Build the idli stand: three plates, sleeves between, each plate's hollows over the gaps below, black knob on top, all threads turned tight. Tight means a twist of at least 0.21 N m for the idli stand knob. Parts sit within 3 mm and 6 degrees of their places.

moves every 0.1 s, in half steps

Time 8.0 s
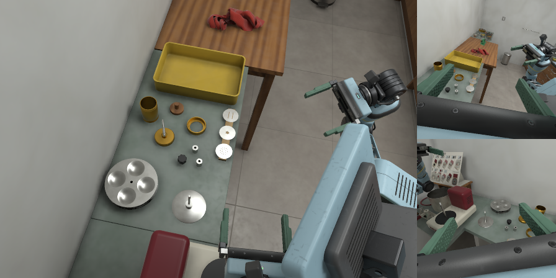C561 R583681375408521467463481591110e648743403 L533663301510517598600499490110e494715216

hold
R500494500 L502494499
R502478499e504480500 L504478498e502474490
R504460498501500502500e506462498 L504460498501500502500e505454485
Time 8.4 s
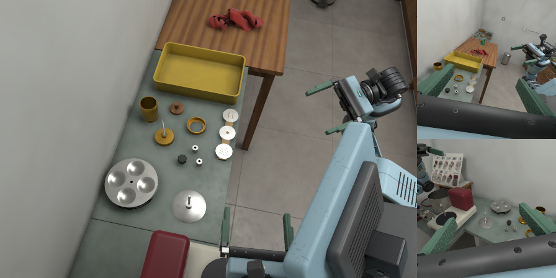C561 R583677375408521467463481591110e648741404 L533659301510517598600500490110e494712215

R504452498e508452499 L501450497e506446484
R500452500e509450501 L500452500e506450489
R498458501e506456498 L498458501e508456488
R496474502e501472491 L496474502e510470483
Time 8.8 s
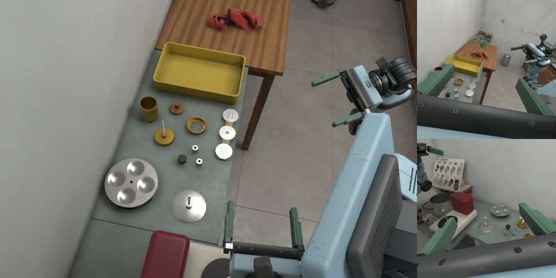C561 R583667375408521467463481591110e650730404 L533649301510517598600500490110e495701212

R496494502499500498500e501492491 L494494502499500498500e507490486
L496504502
hold
hold
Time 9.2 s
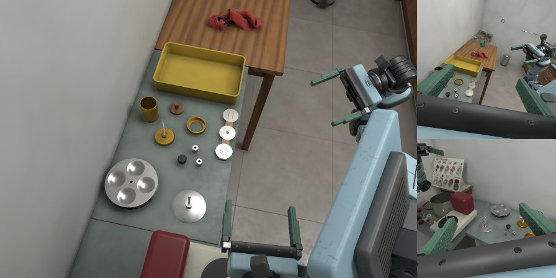C561 R583667375408521467463481591110e650729402 L533649301510518598600499490110e496700210

hold
hold
B500498501
B500496503
B500493506
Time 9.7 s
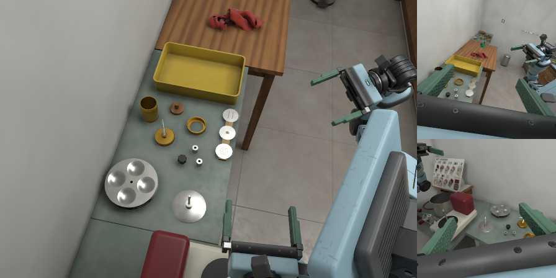C561 R583667375408521467463481591110e650729403 L533649302509517598600499491110e497700211

B500489508
B500486510
B500484512
B501482514
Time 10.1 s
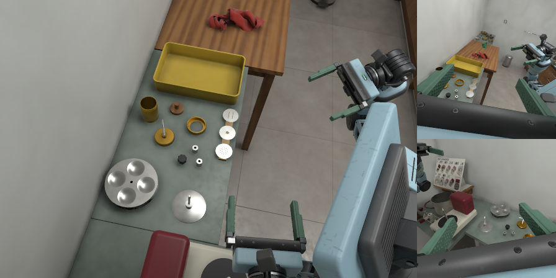C561 R582667379409521464460481590110e648729409 L534649304507517598600499493110e501700212

B501479516
B501476518
B500474520
R501500502 B500472521
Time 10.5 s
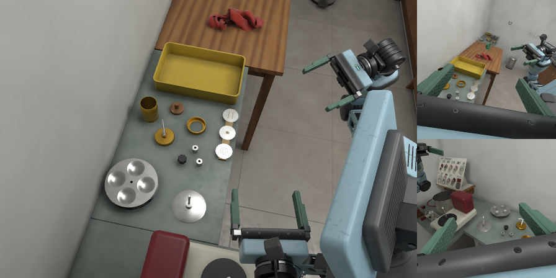C561 R579667386411521459456481588110e644729420 L536649309501517598600499499110e508700215

B501470523
B501468524
B501467525
B501465526
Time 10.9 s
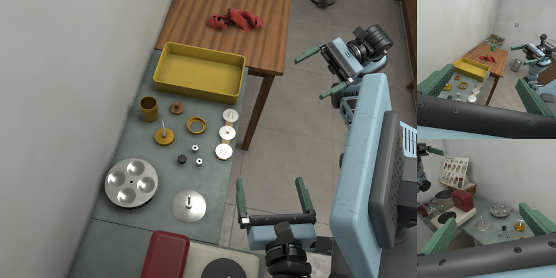C561 R576667396414521453449481584110e638729434 L538649315494517598600499506110e517700220

B501464528
B501463529
B501462529
B502461529
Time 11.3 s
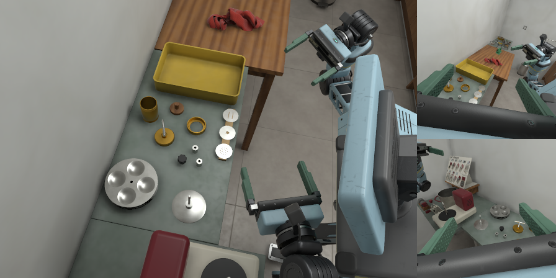C561 R571667406419521446442481579110e630729450 L540649323486517597599499515110e527700226

B502460530
B501460530
B501460530
B501461530
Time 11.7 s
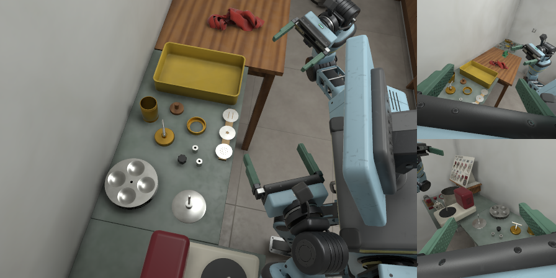C561 R565667418424521439435481574110e619729466 L542649332477517596597499524110e537700234

B501461530
B501462529
B502463528
B502464527
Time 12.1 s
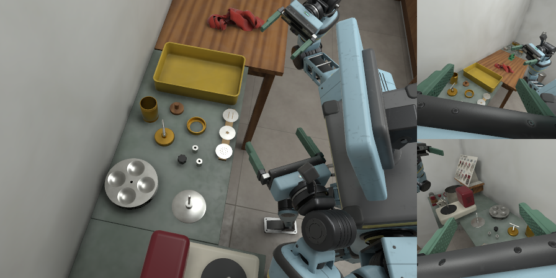C561 R558667428430521432429481568110e607729481 L543649340468517593595499532110e547700242

B501465527
B501466526
B501468524
B500470522
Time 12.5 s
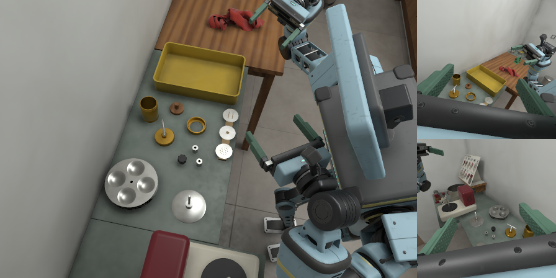C561 R551667436435521427424481562110e596729493 L542649348461517590592500540110e554700250

B500472521
B501474520
B501477518
B500479516
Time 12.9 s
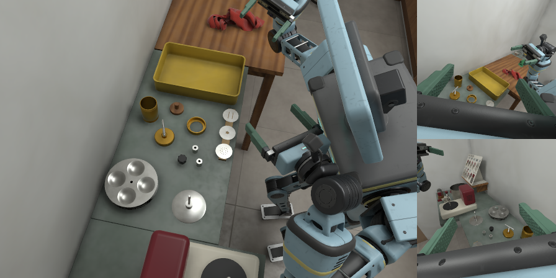C561 R545667442440521423420481557110e587729501 L542649353456518588589499545110e560700257

B500481514
B500484512
B500487510
B501490508
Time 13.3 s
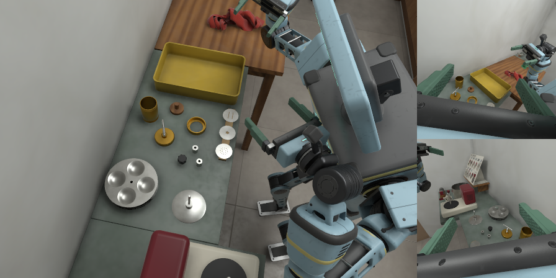C561 R541667446443521421418481554110e581729507 L542649357452518586588499548110e563700261

B501493505
B500496503
hold
hold
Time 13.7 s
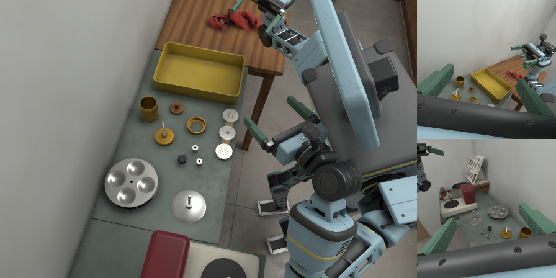C561 R540667447444521420417481553110e579729508 L541649358451518586587499549110e564700262

hold
hold
hold
hold
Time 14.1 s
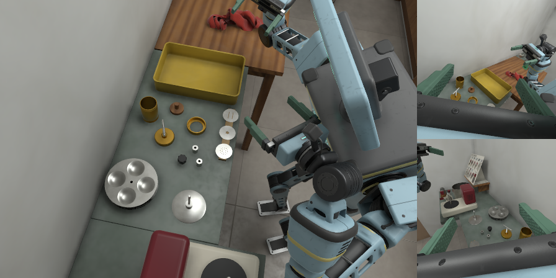C561 R540667447444521420418481553110e579729508 L541649358452517586587499549110e564700262

hold
R498500494498498496460 L497506499498498496460
R482502468487492479460 L480542498496490474460
R468506438476484462460 L458580493490480450460
